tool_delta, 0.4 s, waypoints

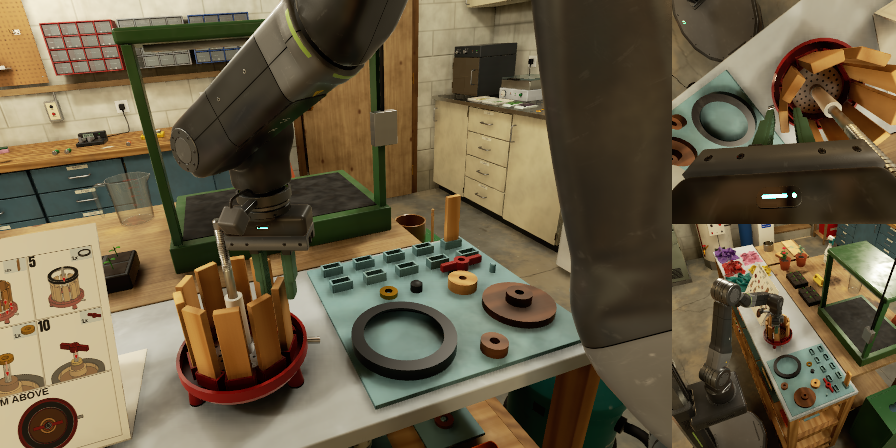R -104 311 486, 0 100 0, -99 0 15, 26. Base. Camera 471, -3 41 91, 100 7 0

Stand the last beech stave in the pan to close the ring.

R494496475500500500508 B500500499
